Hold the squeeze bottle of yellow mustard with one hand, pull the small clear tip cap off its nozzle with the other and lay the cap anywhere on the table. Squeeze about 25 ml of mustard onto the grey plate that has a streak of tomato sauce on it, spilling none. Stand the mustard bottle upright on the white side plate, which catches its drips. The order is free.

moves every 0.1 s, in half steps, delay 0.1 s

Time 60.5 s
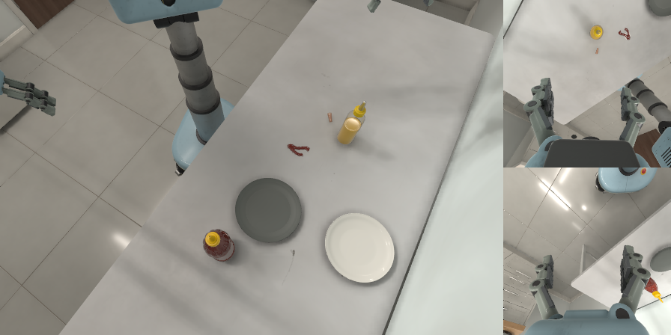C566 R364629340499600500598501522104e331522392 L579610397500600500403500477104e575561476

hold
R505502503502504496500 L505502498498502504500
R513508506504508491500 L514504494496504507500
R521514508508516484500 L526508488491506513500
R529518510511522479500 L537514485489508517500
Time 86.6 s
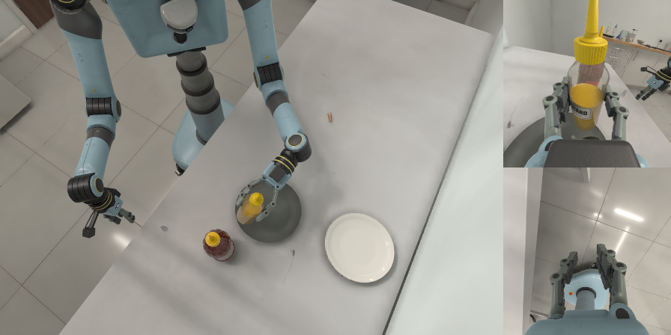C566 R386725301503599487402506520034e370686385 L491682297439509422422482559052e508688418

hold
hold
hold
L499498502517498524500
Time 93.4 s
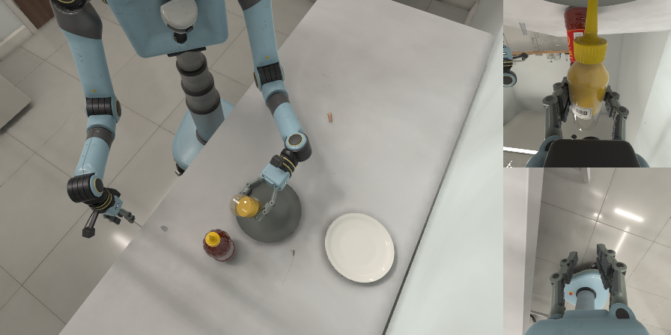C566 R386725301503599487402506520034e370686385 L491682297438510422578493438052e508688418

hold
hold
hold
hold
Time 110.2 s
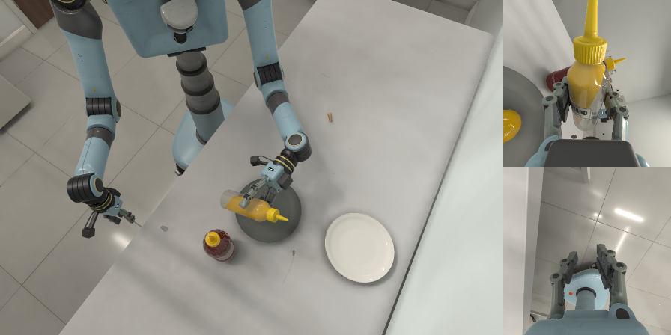C566 R386725301503599487402506520034e370686385 L491682297438509422450419530052e508688418

L499498502436508414500
L499498502442508424500
L503498499452508435500
L519500494473500460500
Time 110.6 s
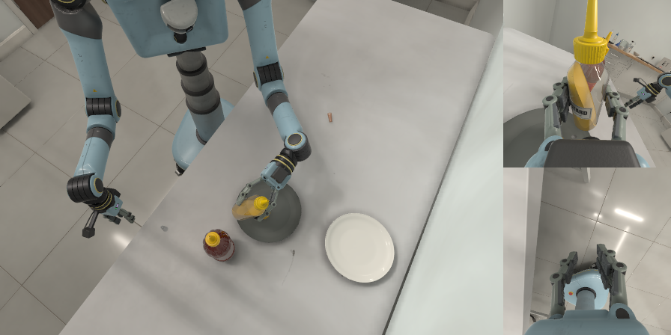C566 R386725301503599487402506520034e370686385 L492682297439509421423468556052e508688418

L536502487492492480500
L559504480504482488500
L578506474507476490500
L593504471507470490500
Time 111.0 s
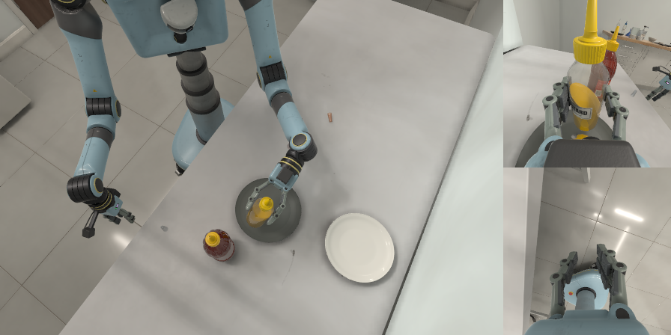C566 R386725301503599487402506520034e370686385 L500683293446514417416485552052e511687417

L601502468507468490500
L607500471507466490500
L607500473507466490500
L606498475504466491500
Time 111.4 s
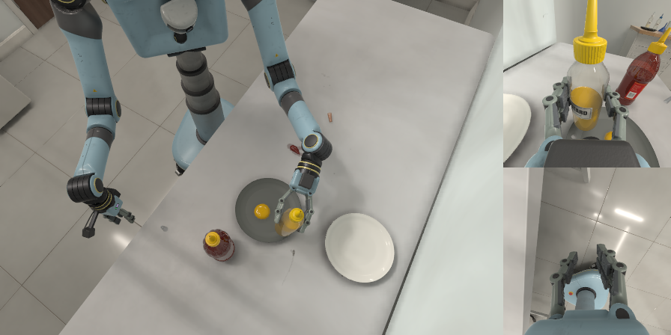C566 R386725301503599487402506520034e370686385 L521684287466522408406489532052e517684415

L606494475504466493500
L607494478502466492500
L608492481502466492500
L610494481501464494500
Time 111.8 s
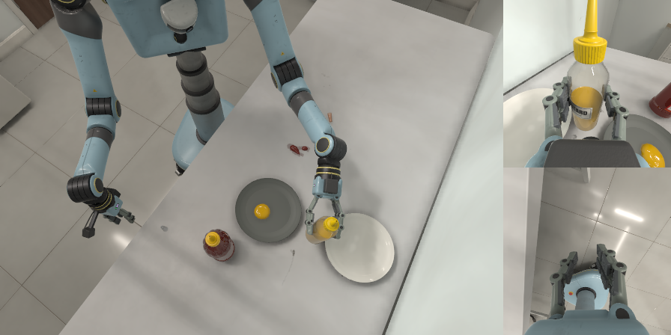C566 R386725301503599487402506520034e370686385 L542684281489525404401495510052e523679411

L607494482500464496500
L601494486500466496500
L593496489500470496500
L572498491499474497500
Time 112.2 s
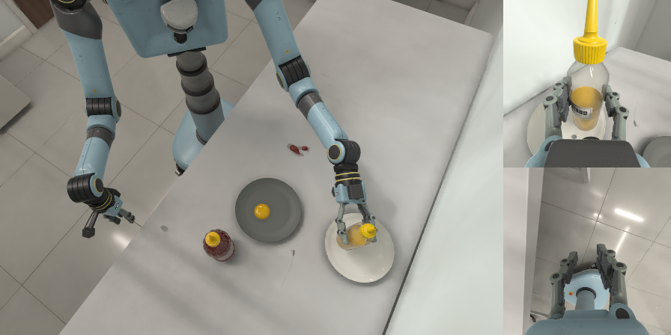C566 R386725301503599487402506520034e370686385 L563683277512525404401499487052e527674407

L550500494499480497500
L526498497
hold
hold
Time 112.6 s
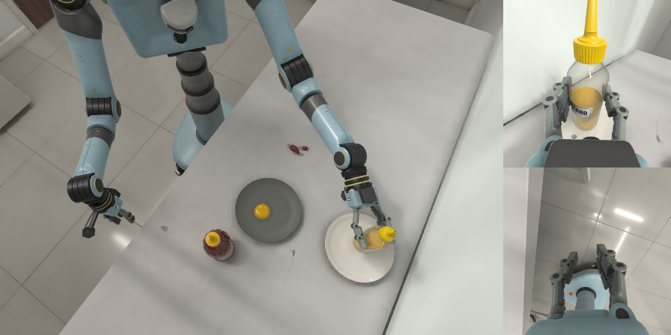C566 R386725301503599487402506520034e370686385 L572684276523525406403500476052e529669403

hold
L500516500
L501534498
L499548497498500499500
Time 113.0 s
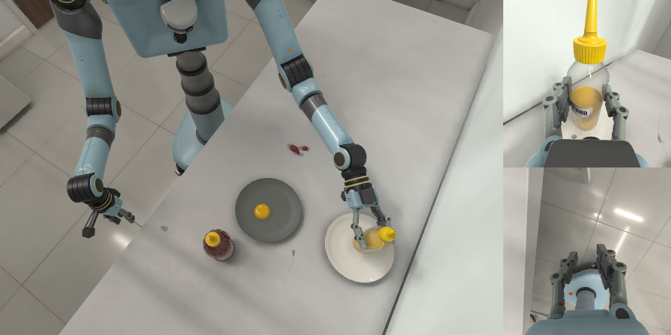C566 R386725301503599487402506520034e370686385 L572686276523525406403500476052e529669403

L497548496
L498540499
L502524501499500502500
L502510501
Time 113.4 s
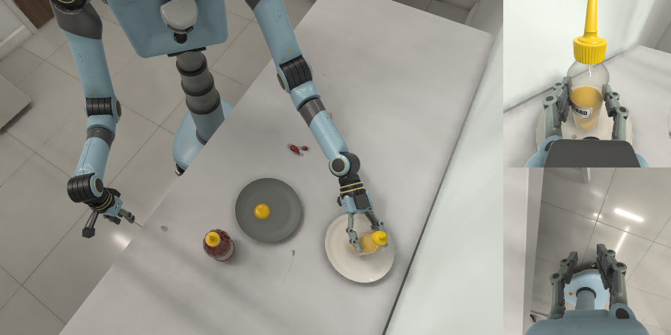C566 R386725301503599487402506520034e370686385 L572695275523523406403500476053e527668401

hold
hold
hold
L501510503502500501521
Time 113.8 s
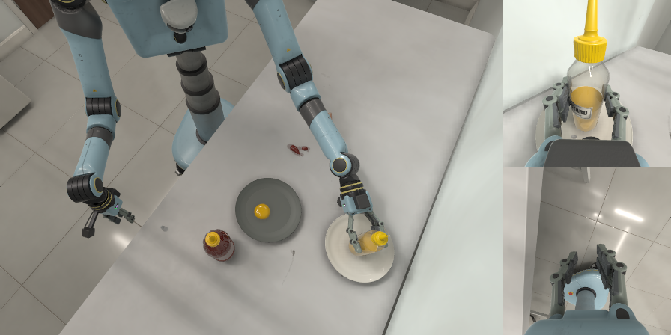C566 R386725301503599487402506520034e370686385 L572695275523523405403500476052e528667400

hold
hold
hold
hold
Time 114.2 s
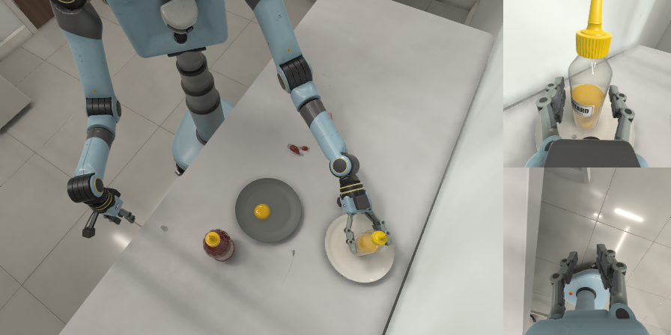C566 R386725301503599487402506520034e370686385 L572696275523524406403499476074e528668401

L500498500
L498498504500500500503
L495496513
L491492531500500500510
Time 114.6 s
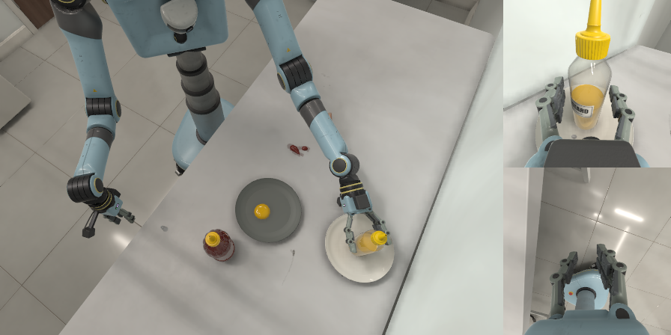C566 R386725301503599487402506520034e370686385 L572696276523524406403500476077e527669402

L486486554
L481482569500500500508
L479480572
L480482562
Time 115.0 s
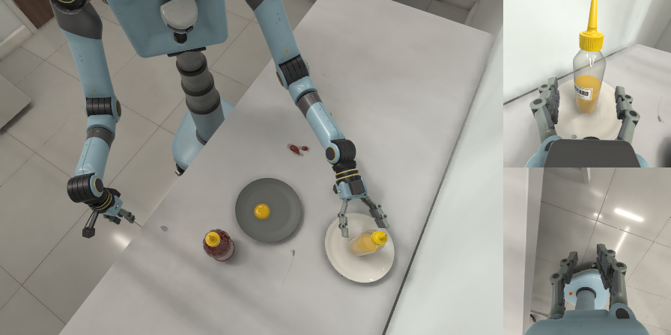C566 R386725301503599487402506520034e370686385 L569693288523524406403500476090e528680416

L486488546
L490492529
hold
hold
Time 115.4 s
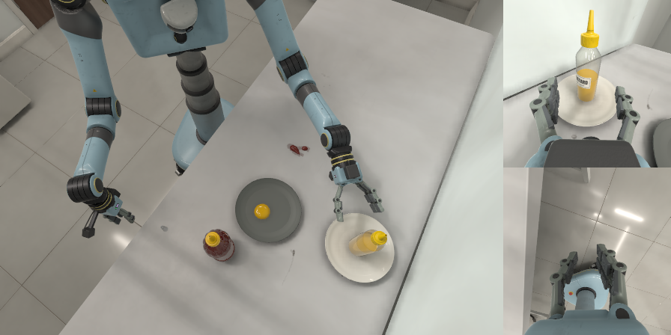C566 R386725301503599487402506520034e370686385 L567691295523524406403499476090e529684423

hold
hold
hold
hold
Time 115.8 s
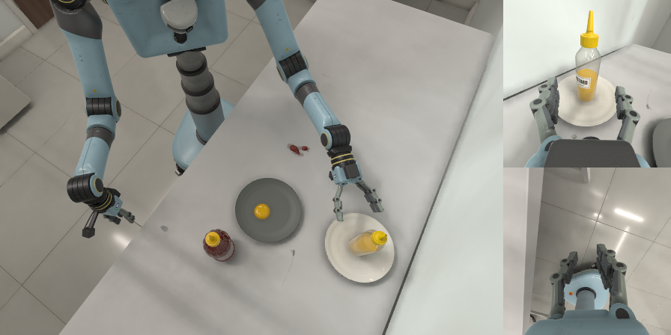C566 R386725301503599487402506520034e370686385 L567691295523524406403499476090e529684424

hold
hold
hold
hold
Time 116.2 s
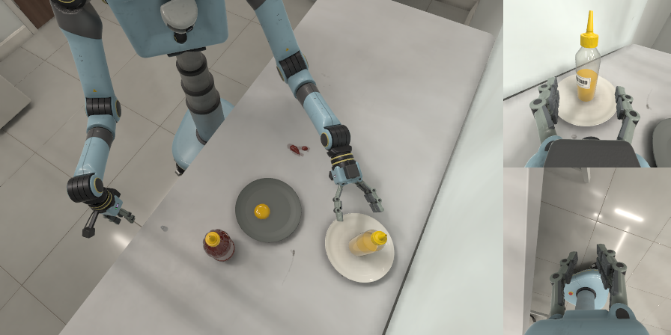C566 R386725301503599487402506520034e370686385 L567691295523524406403499476090e529684424

hold
hold
hold
hold
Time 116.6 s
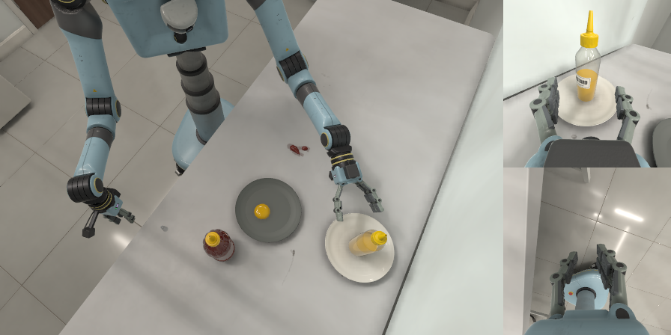C566 R386725301503599487402506520034e370686385 L567691295523524406403499476090e529684424

hold
hold
hold
hold
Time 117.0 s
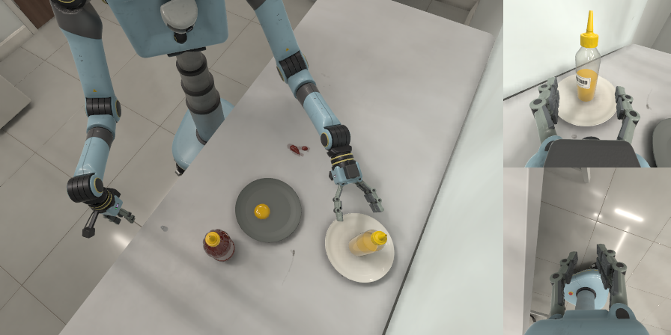C566 R386725301503599487402506520034e370686385 L567691295523524406403499476090e529684424

done
